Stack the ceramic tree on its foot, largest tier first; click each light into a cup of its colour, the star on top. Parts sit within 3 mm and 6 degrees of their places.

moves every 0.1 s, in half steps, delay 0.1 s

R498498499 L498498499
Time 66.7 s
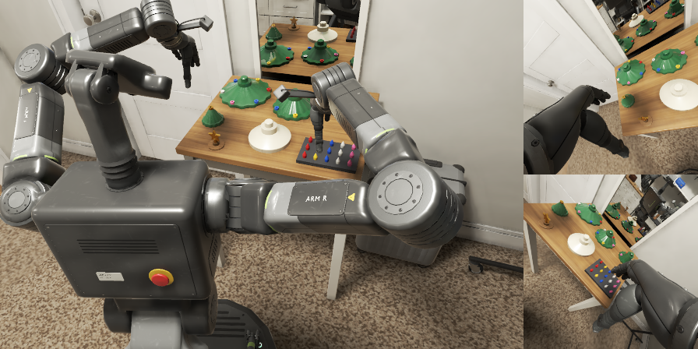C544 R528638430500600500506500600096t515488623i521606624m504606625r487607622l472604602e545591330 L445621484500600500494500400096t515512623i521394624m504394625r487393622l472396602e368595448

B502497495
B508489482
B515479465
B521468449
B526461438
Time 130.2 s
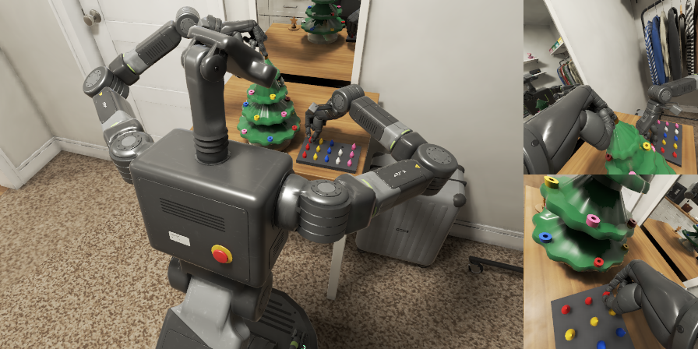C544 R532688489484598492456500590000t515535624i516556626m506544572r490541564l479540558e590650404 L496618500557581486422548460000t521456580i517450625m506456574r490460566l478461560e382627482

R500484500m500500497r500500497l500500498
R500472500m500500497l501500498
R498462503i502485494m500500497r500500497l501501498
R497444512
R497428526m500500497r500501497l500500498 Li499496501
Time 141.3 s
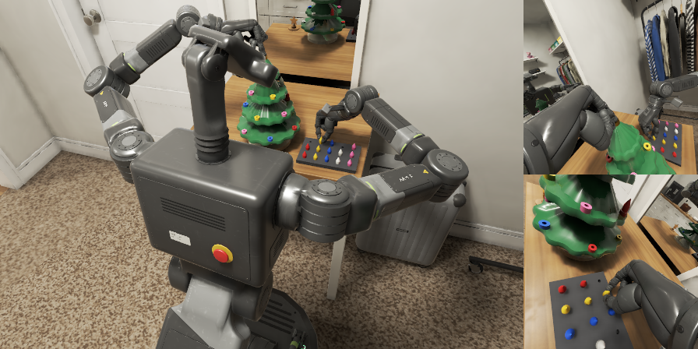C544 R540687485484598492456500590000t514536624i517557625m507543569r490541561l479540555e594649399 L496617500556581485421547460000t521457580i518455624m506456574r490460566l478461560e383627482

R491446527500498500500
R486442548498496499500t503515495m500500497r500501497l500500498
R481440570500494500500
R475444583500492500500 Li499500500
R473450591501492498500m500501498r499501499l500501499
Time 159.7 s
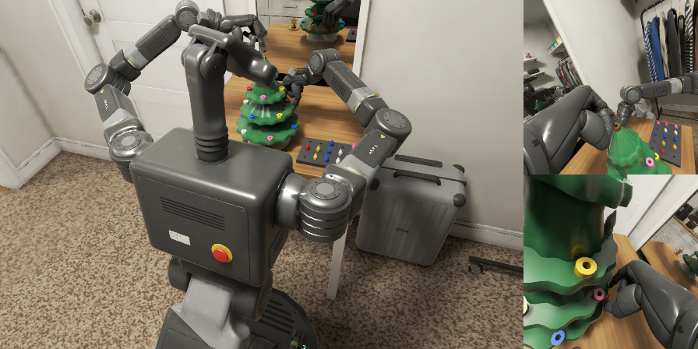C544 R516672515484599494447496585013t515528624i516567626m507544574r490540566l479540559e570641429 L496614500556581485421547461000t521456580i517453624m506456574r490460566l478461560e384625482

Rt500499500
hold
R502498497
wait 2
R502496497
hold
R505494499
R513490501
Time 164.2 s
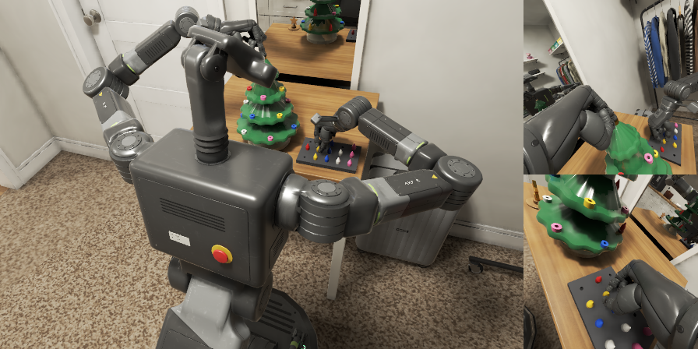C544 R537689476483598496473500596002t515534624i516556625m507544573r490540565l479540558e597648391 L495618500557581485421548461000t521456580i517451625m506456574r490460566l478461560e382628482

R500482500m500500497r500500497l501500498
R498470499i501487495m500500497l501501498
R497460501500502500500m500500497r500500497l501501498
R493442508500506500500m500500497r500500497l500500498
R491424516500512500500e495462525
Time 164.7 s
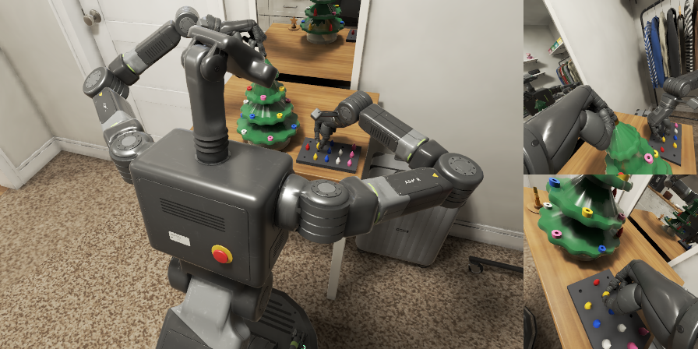C544 R537682476483598496474500596001t515534624i516556625m507544568r490540560l479540554e597645393 L495618500557581485422548461000t521456580i517451625m506456574r490460566l478461560e382628482

R484410523500518500500m500500497r500501497l500500498e490452538
R479400532500522500500e483446550
R475396536500524500500
R473392540500526500500m500501498r499501499l500501499
R472396541500528500500
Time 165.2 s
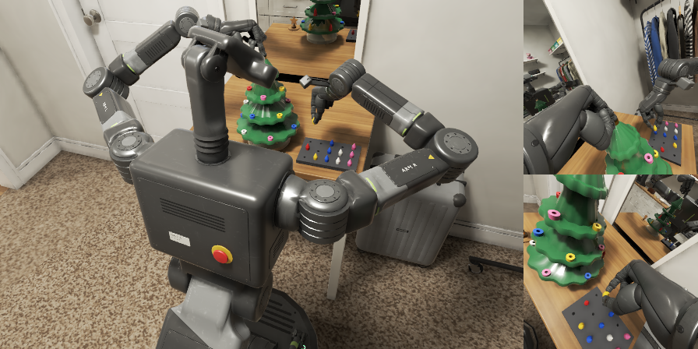C544 R533661483482598498489500599001t515534624i516556625m507544564r490541557l479540552e594634402 L495618500557581485422548461000t521456580i517451625m506456574r490460566l478461560e382628482

R471398543501526498500
R465408540501522498500r500501499l500501499
R458424536500520500500e448440551
R453454529500516500500e453454542
R456478521500510500500
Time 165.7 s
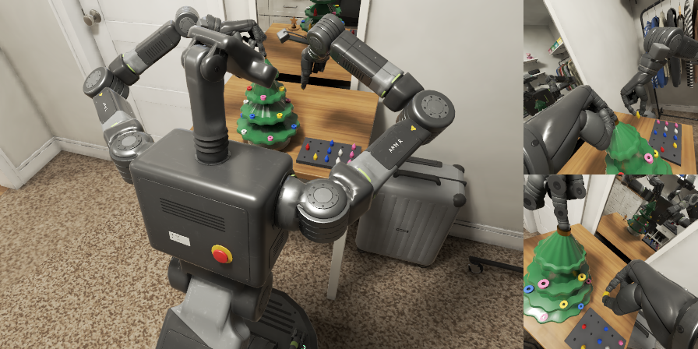C544 R524637494483598502510500599002t515534624i516556625m507545563r490542556l478542551e583619416 L495618500557581485421548461000t521456580i517451625m506456574r490460566l478461560e382628482

R463498511
R476504505
R488504500
Li500501499
hold
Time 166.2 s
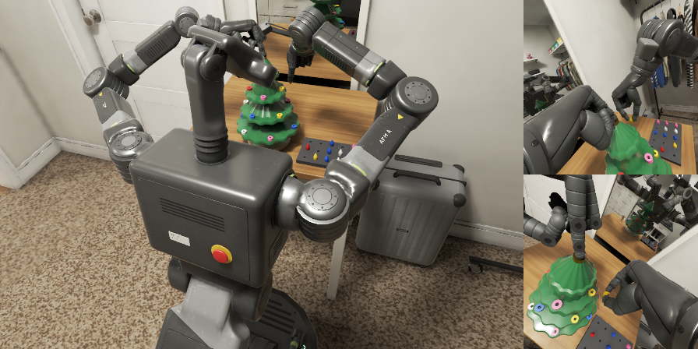C544 R516636497483598502515500599002t515534624i516556625m507545563r490542556l478542551e576616422 L495618500557581485421548461000t521456580i517451625m506456574r490460566l478461560e382628482

hold
L501512498i500501499
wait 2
R490500501497500501500 Li500500499
R478504506494500503500
R473506507493500505500
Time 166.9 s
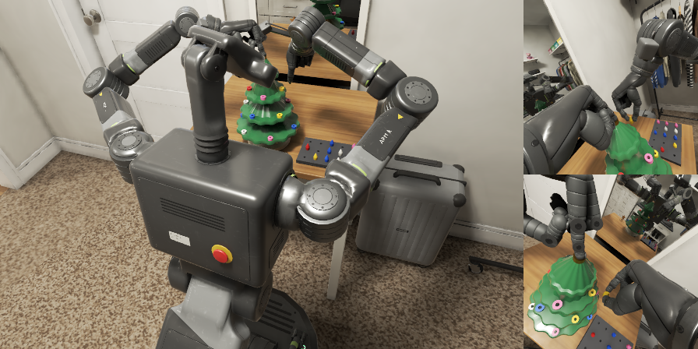C544 R515636497482598502515501599002t515534624i516556625m507545563r490542556l478542551e576616422 L495618500557581485421548461000t521456580i517452624m506456574r490460566l478461560e382628482

R475508507493500505500 Li500499500
R485508503494500503500
R491510499496500502500 Li500498500
R498510499 Li499497500
R500510500
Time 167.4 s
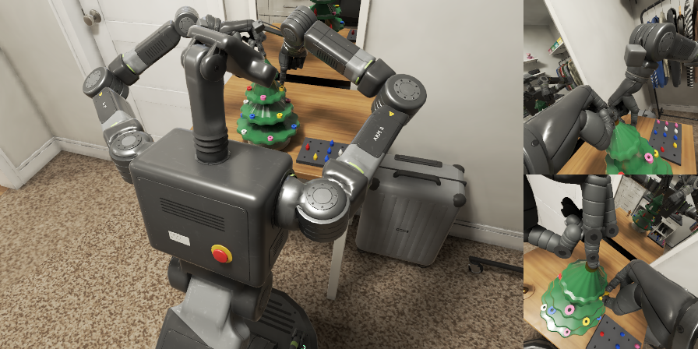C544 R510638499479598496514507599002t515534624i516556625m507545563r490542556l478542551e572617426 L495618500557581485422548461000t521456580i517452624m506456574r490460566l478461560e382628482

R501512498t503515495i502488496r500501500 Li499497500
R501512498 Li499496500
R501516498
R501518498 Li499496501
R503516499
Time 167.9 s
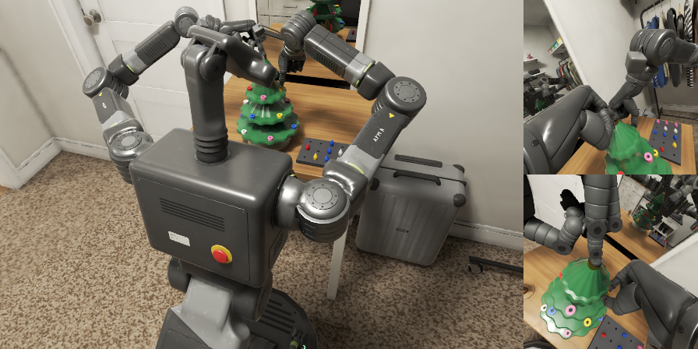C544 R509640499479598496515507599002t516534624i516556625m507545563r490543556l478542551e572618426 L495618500557581485421548461000t521456580i517451625m506456574r490460566l478461560e382628482

R503514499t500514495
Li499497500
hold
Rt501510497i502490497
R501504498t500503499i500497499
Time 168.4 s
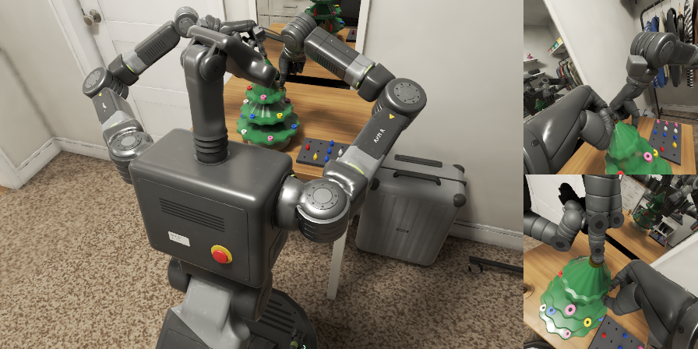C544 R510641499479598496515507599002t517534624i516557626m507545563r490543556l478542551e572619426 L495618500557581485421548461000t521456580i517449625m506456574r490460566l478461560e382628482

R501500498t500499500i500501500
Rt500499500
R501500498t500498500i500502500
R511494497t500498500i500502500
R522486494t500494500i499508500m500500502r500499501l500499501
R538478490t499493500i499509499m500501504r500500503
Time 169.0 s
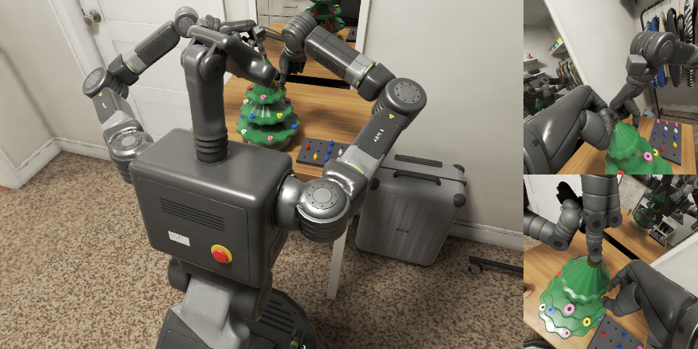C544 R511641499479598496514507599006t516531624i516559626m507545563r490543556l478542551e573619426 L495618500557581485422548461000t521456580i517450625m506456574r490460566l478461560e382628482

R552482486500498500500t499496501i499507500m500499506r500499504l501498505
R568496479503496499500t499499500i500503500m500497506r500498507l500499503e544506461
R578514473503492499500m500498505l501498506e555520449
R584536467503490499500i500499500m499500505r500499504e560534440
R583552465503490499500r500500502l501499504e558544436
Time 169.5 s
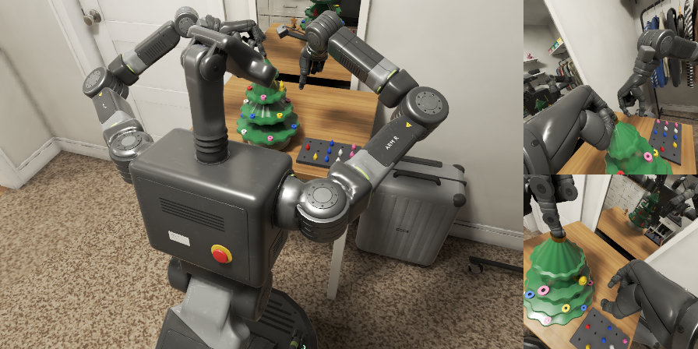C544 R526641494480598497511506599014t515527624i515568625m507543571r490540564l479539557e582620418 L495618500557581485422548461000t521456580i517450625m506456574r490460566l478461560e382628482

R579562463503488499500r500500502e553548432
R577566463503488499500m500500501e547548430 Li499496500
R575568462504488498500
R577568463504488498500
R577568463503488499500
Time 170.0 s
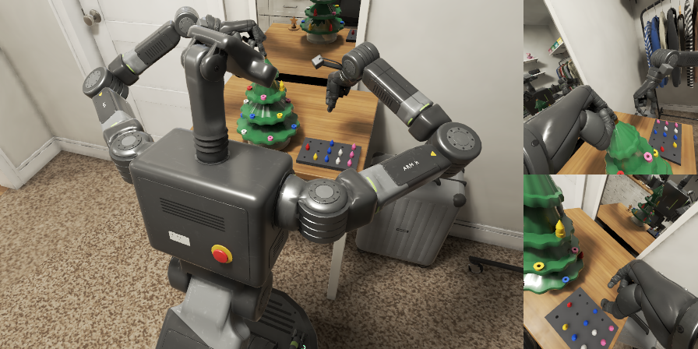C544 R548659484482598498499502600014t515527624i515567626m506543574r490540566l479539559e597634396 L495618500557581485421548461000t521456580i517450625m506456574r490460566l478461560e382628482

R574568464503488499500
R566570466503490499500
R555568472503492499500
R541562482501494498500
R526552487501496498500
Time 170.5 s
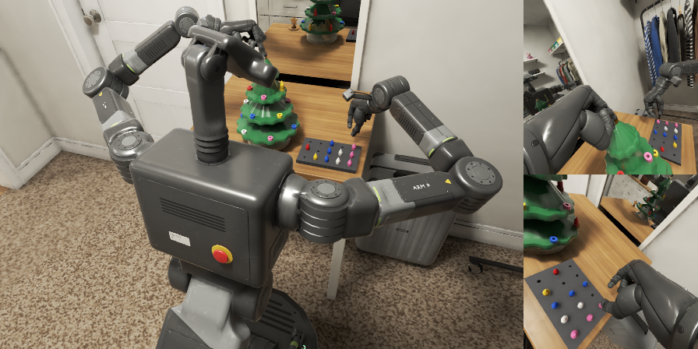C544 R563675477482598498491500600014t515527624i515567626m506543574r490540566l479539559e601641382 L495618500557581485421548461000t521456580i517450625m506456574r490460566l478461560e382628482

R513540494e502508485 Li499496501
R504528498
R501514498
Li499496501
hold
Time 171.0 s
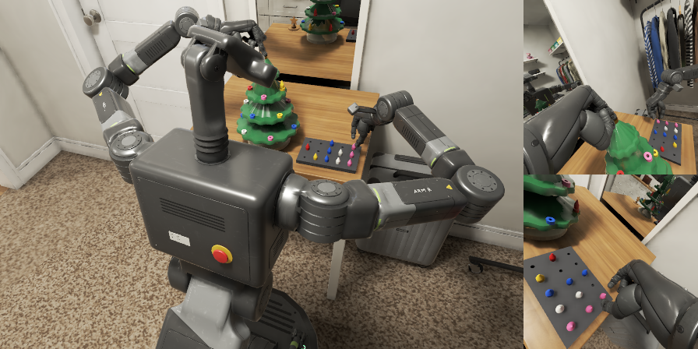C544 R566684476483598498490500599014t515527624i515567626m506543574r490540566l479539559e601644379 L495618500557581485421548461000t521456580i517448626m506456574r490460566l478461560e382628481

Li500498500
hold
R498500499t500501501i500497500
R497512501t500504500i500495500 Li500500499
R497524501500498500500i500495500
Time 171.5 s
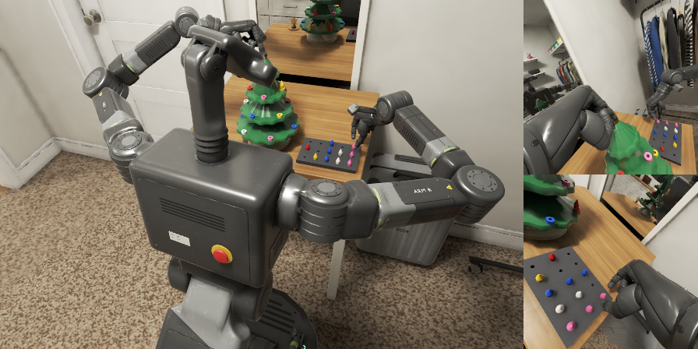C544 R566684476483599498490500600013t515527624i515566626m506543574r490540566l479539559e601644379 L495618500557581485421548461000t521456580i517449625m506456574r490460566l478461560e382628481

R500526500t499505500i500494500
R500518500t500504500i501494500 Li499498500
R498510499t500504500i501494500 Li499498500
R498502499t500504500i501494500
Rt500502499i500497499
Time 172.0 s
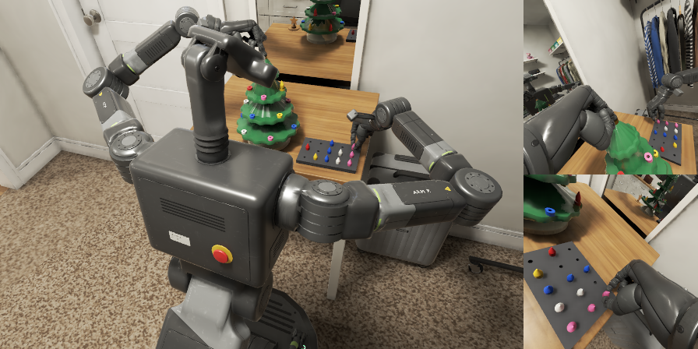C544 R566689476483598498489500599003t515533624i516558626m506543574r490540566l479539559e601646379 L495618500557581485421548461000t521456580i517450625m506456574r490460566l478461560e382628482

Rt501507498i501492497m500500499r500500499l500500499 Li499497500
Rt501512496i502488495m500500497r500500497l500500497
R501498498t501514495i502486494l501500497
R501492498t501514496i502486495m500500497r500500497
R500484500m500500497r500500497l501501497
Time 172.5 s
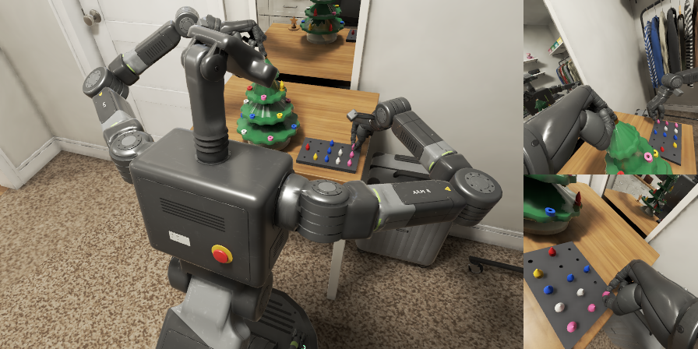C544 R566689476483598498489500599000t515534624i516556625m506544571r490540563l479539557e601646379 L495618500557581485421548461000t521456580i517450625m506456574r490460566l478461560e382628482

R497472501m500500497
R495464501m500500497r500500497 Li499497500
R485452510m500500497r500500497l500500498
R475440520500498500500
R459432534500494500500m500500497r500501497l500501498
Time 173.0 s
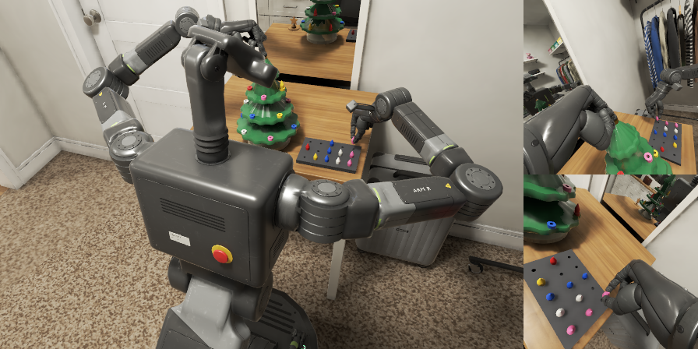C544 R564680478483598498489500599001t515534624i516555625m506544567r491540559l479540553e601644380 L495618500557581485421548461000t521456580i517450625m506456574r490460566l478461560e382628482

R448432546500494500500e483472569 Li499497500
R437434556500492500500e476470578 Li499497500
R434438559500492500500m500501498r499501499l500501499e468470583 Li499497500
R431438559500492500500 Li499497500
R432442558500492500500
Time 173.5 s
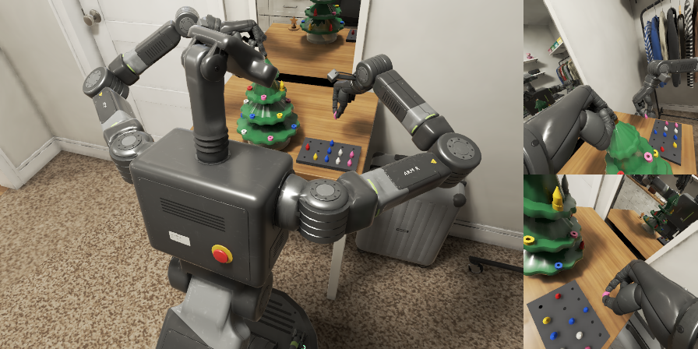C544 R550664491483598497483500598001t515534624i516555625m506545564r490542557l479541551e596637398 L495618500557581485421548461000t521456580i517450625m506456574r490460566l478461560e382628482

R431440559501492498500r500502499l500501500 Li499497500
R428446557501492498500 Li499497500
R426456548502494501500
R428470537502496501500 Li499497500
R440486521502498501500t502514495e467484534 Li499497500
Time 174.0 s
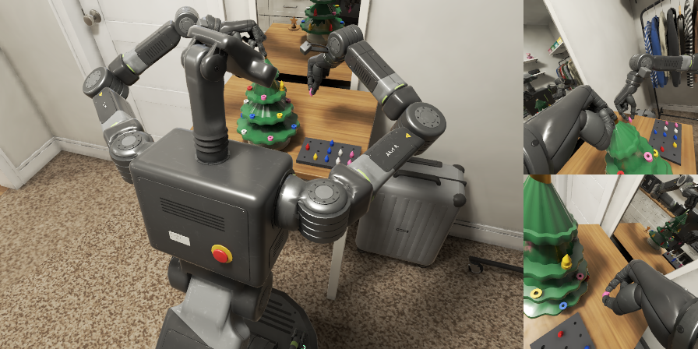C544 R529650506483598496476500597001t515534624i516555625m506545563r490543556l478542551e581629420 L495618500557581485421548461000t521456580i517449625m506456574r490460566l478461560e382628482

R451500509500498500500
R468506500
R477508496
R489504496502500501500
hold
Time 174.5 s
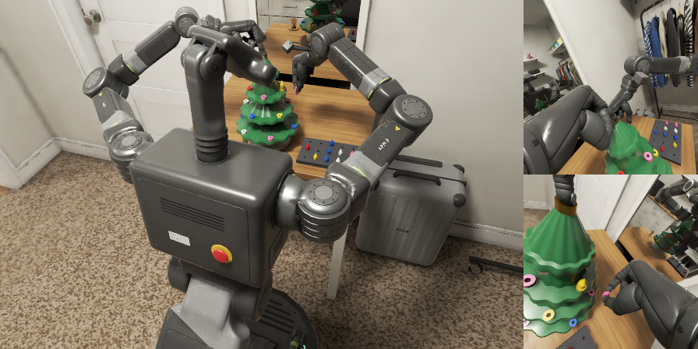C544 R521651507483599496475500597001t515534624i516556626m506545563r490543556l478542551e577628423 L495618500557581485421548461000t521456580i517449625m506456574r490460566l478461560e382628482

hold
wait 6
R504500498
hold
hold
hold
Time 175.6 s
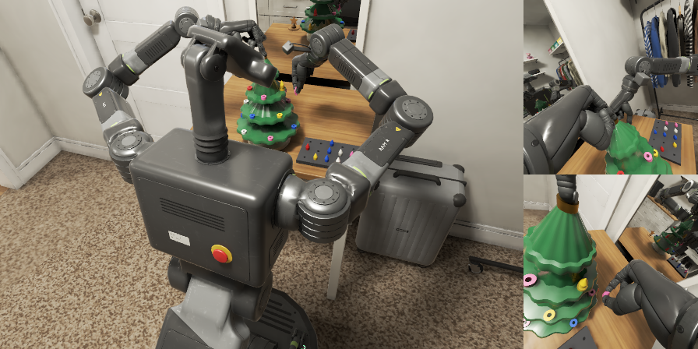C544 R521652507483598496475500597001t515534624i516556626m506545563r490543556l478542551e578629423 L495618500557581485421548461000t521456580i517449625m506456574r490460566l478461560e382628482

R489500496 Li499498500
R476500493
R471504490
R475504490
R483506493
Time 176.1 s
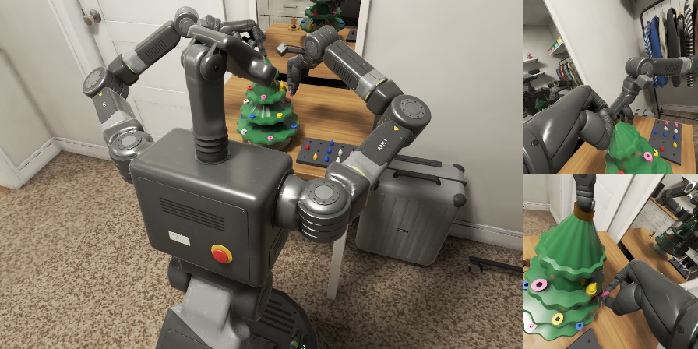C544 R516652505483598496475500597001t515534624i516556626m506545563r490543556l478542551e576629424 L495618500557581485421548461000t521456580i517449625m506456574r490460566l478461560e382628482

R490506497
R497508498
R499510497
R501512498502500501500
R501512498
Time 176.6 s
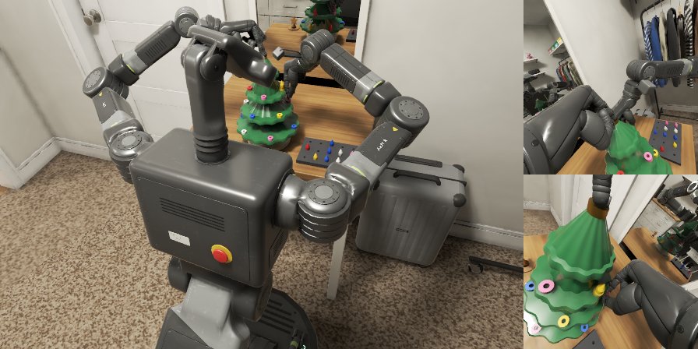C544 R514655505483598496475500597001t515534624i516556626m506545563r490543556l478542551e576630424 L495618500557581485421548461000t521456580i517449625m506456574r490460566l478461560e382628482

R501516498
R502518497
R504516498 Li500499500
hold
R501512498
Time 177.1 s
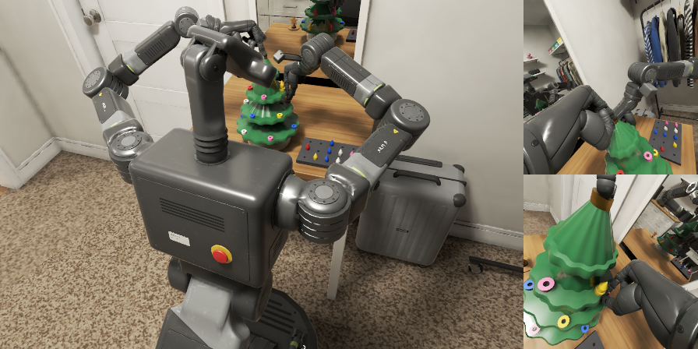C544 R515656505483598497475498597002t515534624i516556626m506545563r490543556l478542551e577631424 L495618500557581485422548461000t521456580i517448626m506456574r490460566l478461560e382628482

hold
hold
R501510498 L503512499i499500499
R502512497
hold
